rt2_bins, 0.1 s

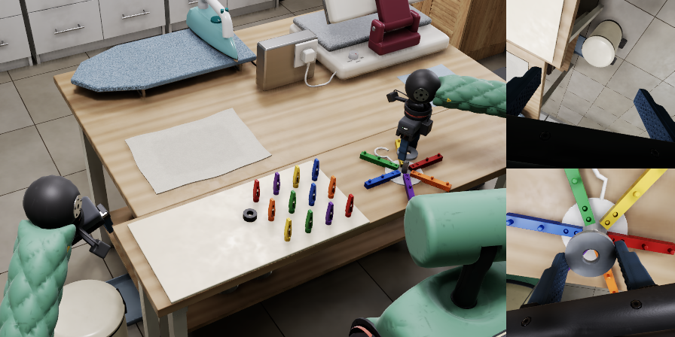R 675 -352 86, 0 0 -100, 49 -87 0, 56. L 454 566 296, 37 -16 -91, -23 94 -26, 110. Base. Camera -440 630 1214, 69 -32 -65, -40 -92 3

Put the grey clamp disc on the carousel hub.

0 129 127 126 128 128 128 149 128 128 128 128 128 128 0 128 128 128
